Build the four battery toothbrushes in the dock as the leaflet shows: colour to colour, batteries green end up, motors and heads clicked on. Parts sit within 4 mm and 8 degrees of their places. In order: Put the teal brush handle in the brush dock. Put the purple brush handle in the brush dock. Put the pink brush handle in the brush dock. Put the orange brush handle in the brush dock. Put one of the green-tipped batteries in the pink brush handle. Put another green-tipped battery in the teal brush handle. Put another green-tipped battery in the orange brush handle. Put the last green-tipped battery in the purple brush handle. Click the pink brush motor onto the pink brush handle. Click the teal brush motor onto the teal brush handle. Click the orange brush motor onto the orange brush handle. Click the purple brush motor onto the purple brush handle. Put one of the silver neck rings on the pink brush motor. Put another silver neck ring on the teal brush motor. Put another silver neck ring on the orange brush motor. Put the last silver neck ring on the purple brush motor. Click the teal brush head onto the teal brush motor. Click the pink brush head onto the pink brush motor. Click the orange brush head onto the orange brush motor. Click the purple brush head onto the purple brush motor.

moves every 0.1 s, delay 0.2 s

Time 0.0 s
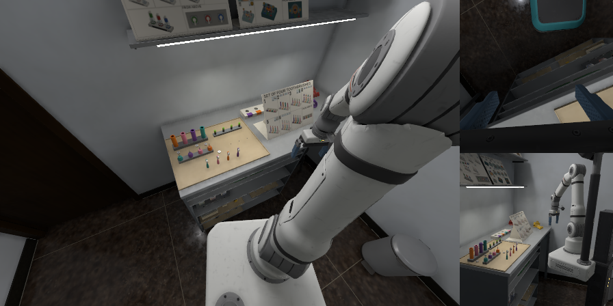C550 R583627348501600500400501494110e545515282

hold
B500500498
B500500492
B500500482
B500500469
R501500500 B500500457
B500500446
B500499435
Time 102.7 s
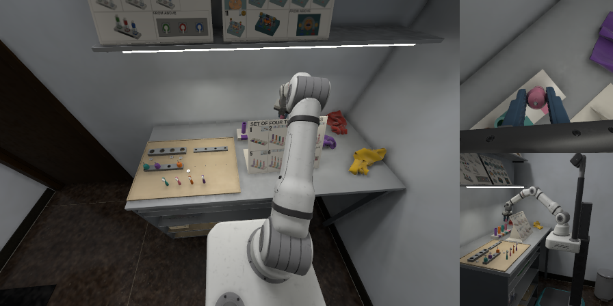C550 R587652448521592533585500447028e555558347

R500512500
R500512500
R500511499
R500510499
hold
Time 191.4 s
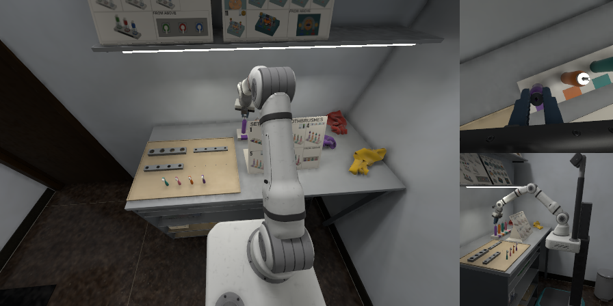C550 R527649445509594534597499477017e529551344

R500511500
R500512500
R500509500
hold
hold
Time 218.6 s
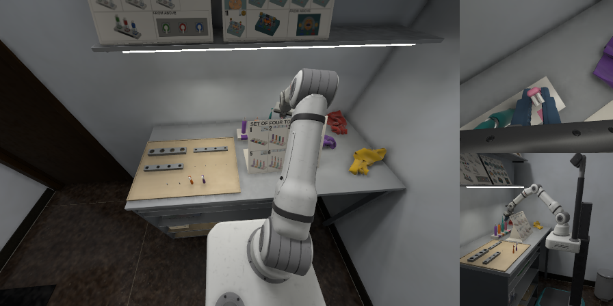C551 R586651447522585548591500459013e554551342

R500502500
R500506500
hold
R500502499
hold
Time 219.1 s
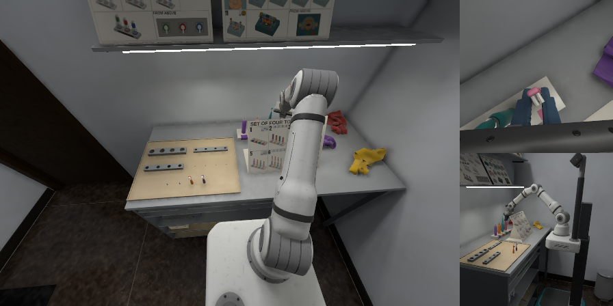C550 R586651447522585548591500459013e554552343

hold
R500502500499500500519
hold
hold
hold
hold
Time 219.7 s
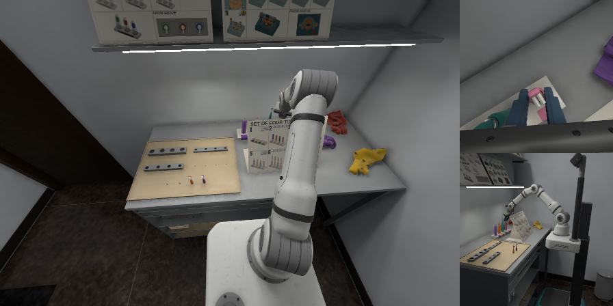C551 R586652447522585548591499459032e554552343

hold
hold
hold
R500487499
R501473499
R500459499
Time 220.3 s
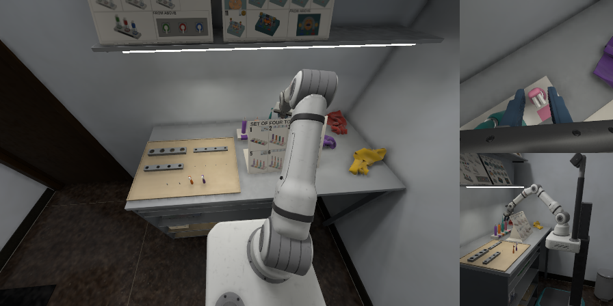C551 R586650447522585548591499459032e554551342

R499451500
R495453499
R488461497
R474479493
R461494490
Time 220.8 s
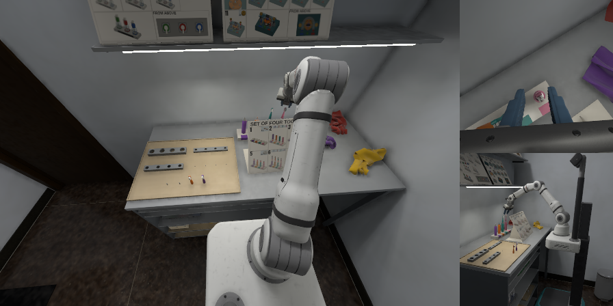C550 R584627446522585548591499459032e551542335

R452503486
R449505484
R448506482
R448506481
R449506480
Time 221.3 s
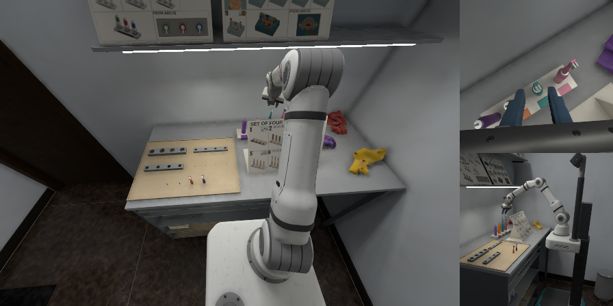C550 R559627439522585548591499459032e540535328

R449506479
R450507477
R451507475
R451507474
R452506473500499500500
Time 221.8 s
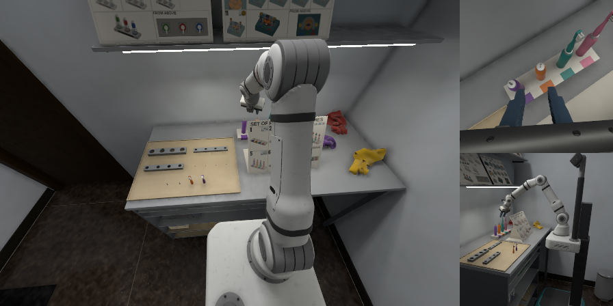C550 R531631427522585548591499459032e528531322

R453506471
R454506470500499501500
R455507468
R456507467499499500500
R457506466500498500500
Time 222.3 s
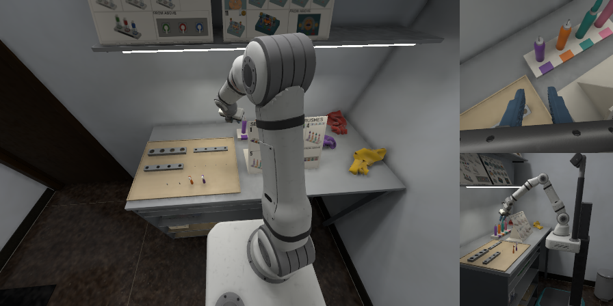C550 R505634411521585549592500461032e518528314

R458506465500498500500
R460507463499498500500
R461507462499497500500
R462506460500497501500
R463506459500497501500
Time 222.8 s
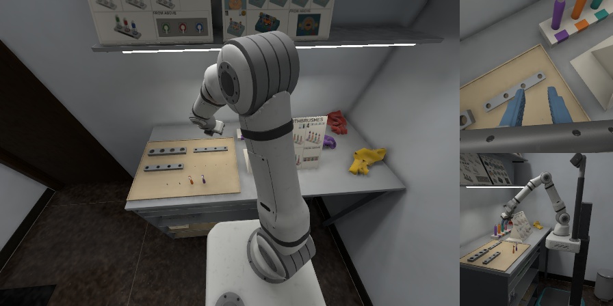C551 R482638392519585549593499464032e509526306

R465506458499497500500
R466507457499497500500
R467507456500496500500
R469508455500496500500
R472516458499496500500
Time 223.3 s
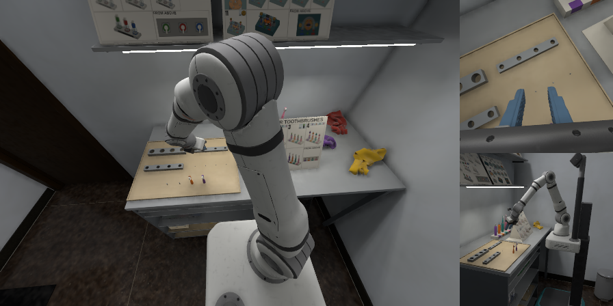C550 R461642366515585551596500471032e501525296

R476527463499496501500
R482539473
R489545483500498500500
R494539492
R498527497
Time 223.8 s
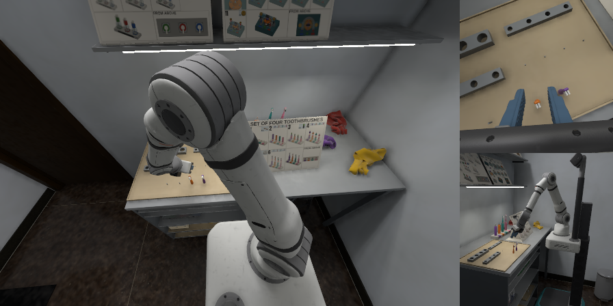C550 R451657352513585551597500476032e488531295

R500513499
hold
R500500500
hold
hold
hold
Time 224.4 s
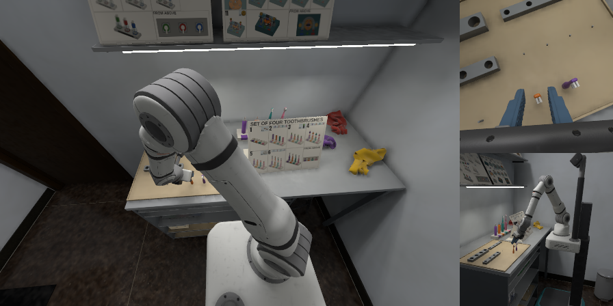C550 R450665351513585551597500476032e483535297

hold
R500499501
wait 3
R500510500
R500520499
R500529500
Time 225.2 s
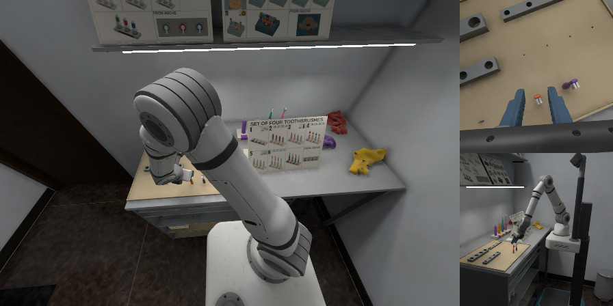C550 R450666351512585551597500476032e482536298

R500533500
R500532500
R500528499
R500520499
R500513500
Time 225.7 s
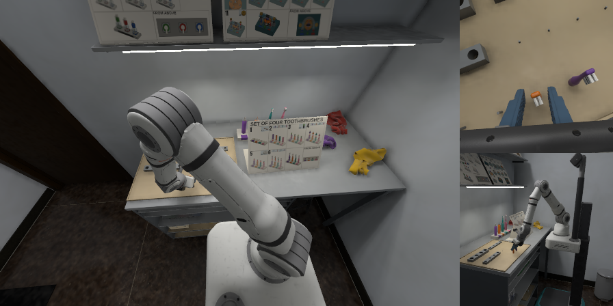C550 R451683351513585551597500476032e472546303

R500506500
hold
hold
R500500500500500500468
hold
hold
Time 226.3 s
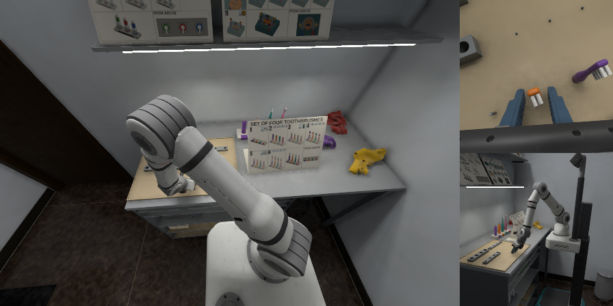C550 R450686351513585551597500476030e470549304

hold
hold
hold
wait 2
R500490500
R500480500
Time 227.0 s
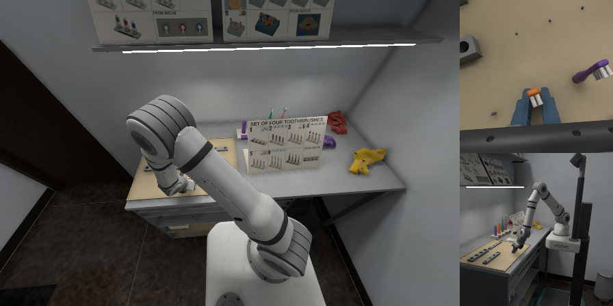C550 R450686351513585551597500476013e470549304

R501472502
R503470507
R507473519499501500500
R512479531499502500500
R516483542500502500500
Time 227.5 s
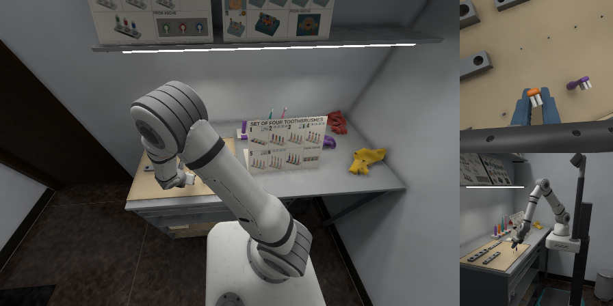C550 R452673355513586550597500476013e479540303

R519484547501502500500
R522484547501502500500
R524484547
R525484546500501500500
R526484545
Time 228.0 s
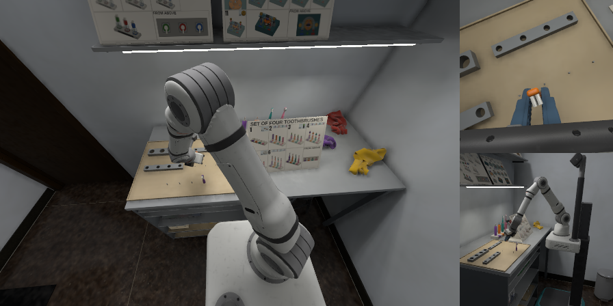C550 R463664379514585550596500473013e491537312

R528483544
R530483543
R532483541
R533483539
R535483538
